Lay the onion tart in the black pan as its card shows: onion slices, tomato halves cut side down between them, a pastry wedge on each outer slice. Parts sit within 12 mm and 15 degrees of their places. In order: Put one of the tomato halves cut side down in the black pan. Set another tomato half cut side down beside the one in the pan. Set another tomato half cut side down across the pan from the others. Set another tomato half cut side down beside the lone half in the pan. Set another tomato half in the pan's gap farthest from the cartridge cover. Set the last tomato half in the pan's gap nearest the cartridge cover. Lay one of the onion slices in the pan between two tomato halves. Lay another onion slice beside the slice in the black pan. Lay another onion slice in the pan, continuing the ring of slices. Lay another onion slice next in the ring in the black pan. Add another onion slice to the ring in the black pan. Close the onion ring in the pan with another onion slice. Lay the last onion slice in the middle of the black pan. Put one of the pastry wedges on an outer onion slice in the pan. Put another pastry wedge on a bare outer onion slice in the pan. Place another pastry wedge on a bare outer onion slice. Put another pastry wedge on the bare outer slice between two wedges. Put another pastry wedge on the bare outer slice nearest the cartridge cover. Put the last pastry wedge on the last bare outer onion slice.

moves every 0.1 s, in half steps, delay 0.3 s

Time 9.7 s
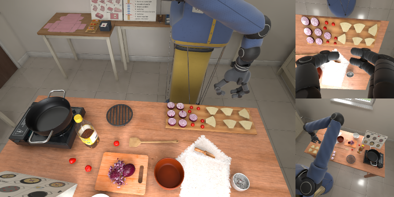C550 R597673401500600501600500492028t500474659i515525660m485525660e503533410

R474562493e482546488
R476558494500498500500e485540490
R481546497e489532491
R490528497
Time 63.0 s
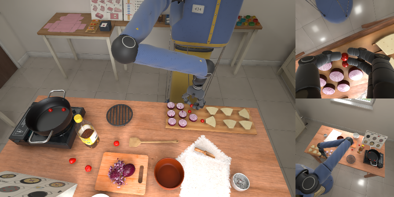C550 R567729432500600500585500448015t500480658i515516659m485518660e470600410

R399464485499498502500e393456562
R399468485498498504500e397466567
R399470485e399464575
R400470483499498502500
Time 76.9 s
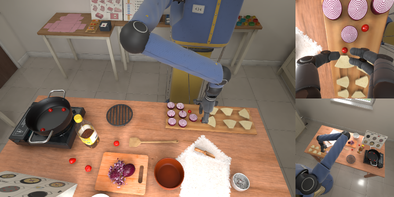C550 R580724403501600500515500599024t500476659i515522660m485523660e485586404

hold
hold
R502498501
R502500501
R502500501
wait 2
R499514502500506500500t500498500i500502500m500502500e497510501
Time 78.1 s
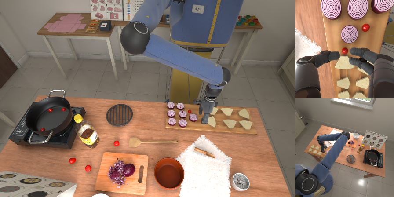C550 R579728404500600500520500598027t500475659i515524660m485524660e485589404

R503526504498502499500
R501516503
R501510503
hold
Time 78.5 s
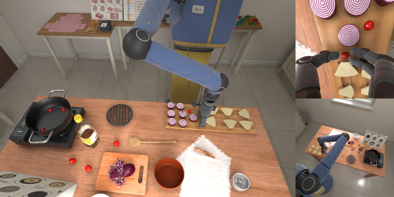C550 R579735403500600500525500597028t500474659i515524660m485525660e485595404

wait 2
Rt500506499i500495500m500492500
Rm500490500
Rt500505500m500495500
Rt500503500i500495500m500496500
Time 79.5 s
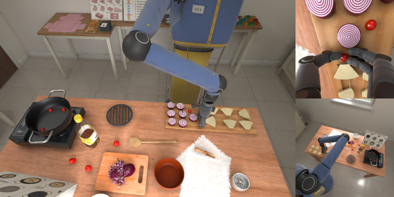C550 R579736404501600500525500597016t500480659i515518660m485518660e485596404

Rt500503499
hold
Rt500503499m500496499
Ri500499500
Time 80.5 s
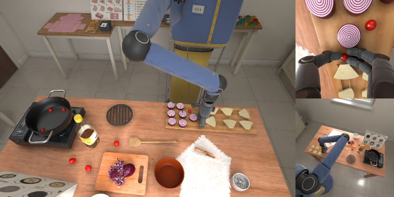C550 R579736403501600500525500597014t500480659i515515659m485517660e485595404

R491448504500498500500e484460505
R469442506e457456513
R434448512501496498500e423458528
R407456515501496498500e397458541
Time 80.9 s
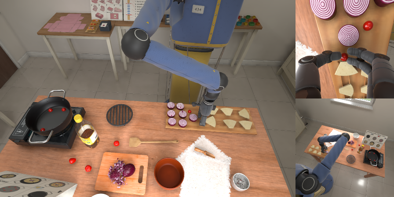C550 R578730404500600499525500597014t500480659i515515659m485517661e483589404

R397460516501496498500
R396466515501496498500
R397468516501496498500
R397468516501494498500e398470569
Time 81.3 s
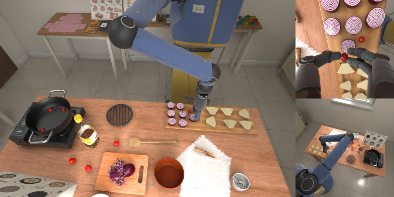C550 R563719406502600499522500597014t500480659i515515659m485517661e464580412

R399470517503494499500
R397470516501494498500
R396472518501494498500e403480588
R396472518501494498500e410480592
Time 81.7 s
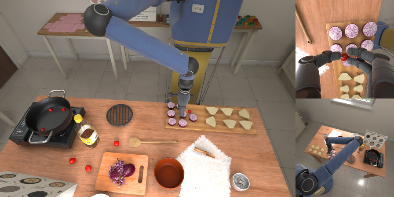C550 R540713409504600499518500598014t500480659i515515659m485517661e441574427

R395470517501494498500e411482599
R397472516501494498500e420486600
R398474515500494500500e422490603
R396474515500494500500e426494610
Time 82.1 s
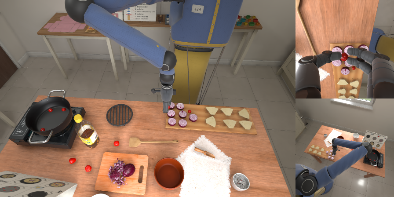C550 R516707412506600500514499599014t500480659i515515659m485517661e419569448

R397472516501494498500i500499500m500495498e437494607
R396474515501494498500e439504610
R396476511499494497500e445528611
R395478508501494498500e451532605
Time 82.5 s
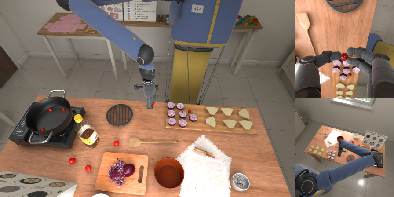C550 R493702415508600500509499600014t500480659i515515659m485517661e404567471

R391476506500494500500e460518597
R396476502500494500500e470506584
R397478500501494498500e477508574
R394478498501492498500e482508566
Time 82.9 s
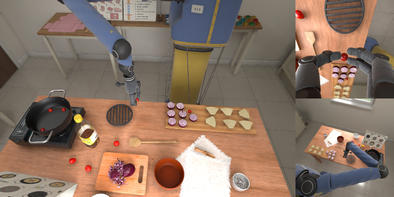C550 R469697416511599500504499600013t500480659i515515659m485517661e393571494

R395480495498492499500e488504555
R393480491498494499500
R395482488500494500500
R395482483500494500500
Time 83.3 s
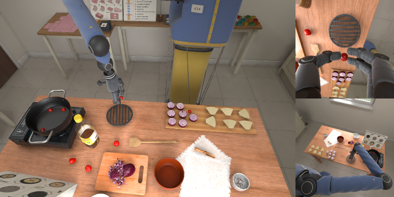C550 R446692416513599501498500600013t500480659i515515659m485517661e389572509

R397486480500494500500e499498502
R396486477500496500500e500490496
R397488475498496499500
R398490469498494499500
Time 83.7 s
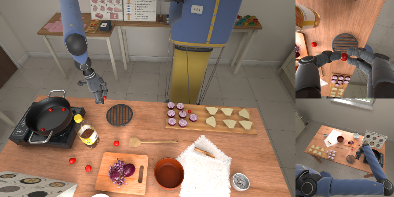C550 R422689412516599501494500600013t500480659i515515659m485517661e388573514

R398490465500494500500
R401492459500496500500
R403494456499496502500e519488428
R412496456499496502500e522490423
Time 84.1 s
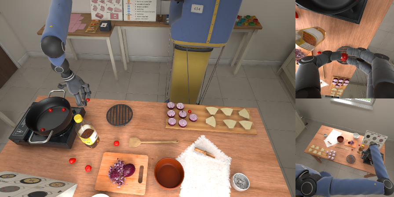C550 R399688405518598501490501599013t500480659i515515659m485517661e389572509

R431494460499496502500e523496426
R450496470497496501500e519500440
R469498481
R482496490499498502500
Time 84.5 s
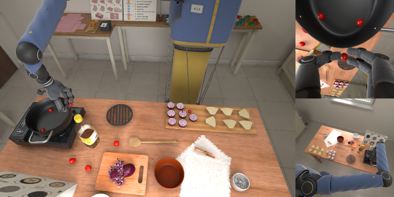C550 R378687396520598501487501599013t500480659i515515659m485517661e393569495

hold
R503496499
hold
R504496502499500502500
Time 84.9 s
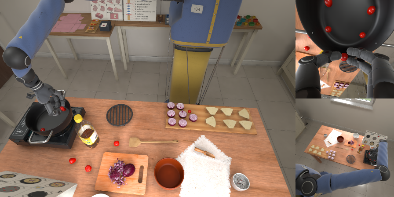C550 R372687392520598501484502599013t500480659i515515659m485517661e395569490

hold
hold
hold
hold
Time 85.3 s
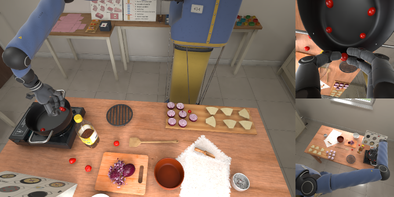C550 R372687391519598501484502599013t500480659i515515659m485517661e395569490

hold
R505496503
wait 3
R501520503
R500546504
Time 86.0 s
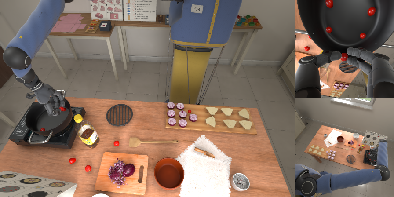C550 R372687391519598501484502599013t500480659i515515659m485517661e395569490

R500568504501500498500
R501578503
R503570504
R503552504e502546485
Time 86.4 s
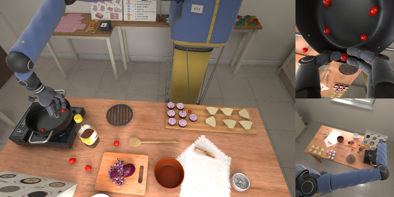C550 R372697392520598501484502599013t500480659i515515659m485517661e395573488

R504530502e502540488
R504520505499502502500
R504510502
R503504504
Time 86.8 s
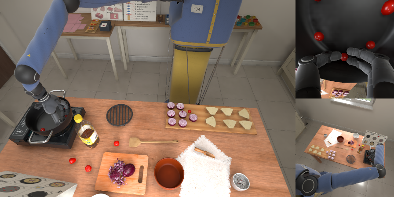C550 R371710392520598502484502599013t500480659i515515659m485517661e395581486

hold
hold
Rt500502499m500496498
R503494504t500501500m500499499
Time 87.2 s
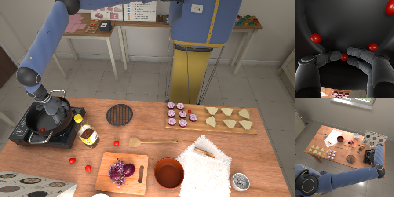C550 R371711392520598502485502599013t500480659i515514659m485517661e395582485

Rt500499500i500501500m500501500
Rt500498500i500503500m500503500
R505490503t500496500i500504500m500504500
R505482503t500496500i500505500m500505500
R504460505i500503500m500505500
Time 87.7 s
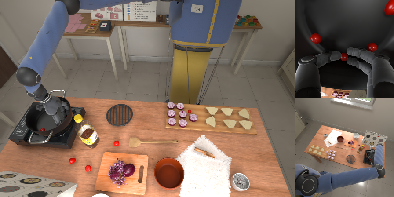C550 R371711392520598501485502599014t500479659i515515659m485517660e395582486

R502438508
R500410512499500502500m500503500
R509400516502498501500t500501500i500502501m500501500
R539420528504496502500
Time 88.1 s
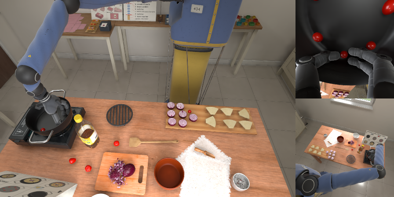C550 R371706392520598501485502599023t500475659i515520659m485522660e394579489

R572454540504496502500i500502501m500499500e487480548
R591490546503496504500
R601514544503496504500
R603530541504496502500
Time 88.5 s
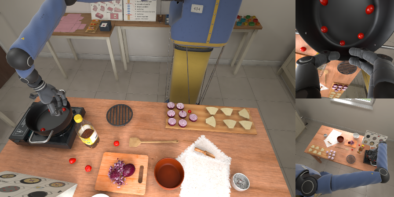C550 R376689397518598502483501599024t500476659i515521660m485523660e391572500

R603534536504496502500
R605534533504496502500e499512502
R607528529504494502500e500506496
R612524525504494502500e501504489
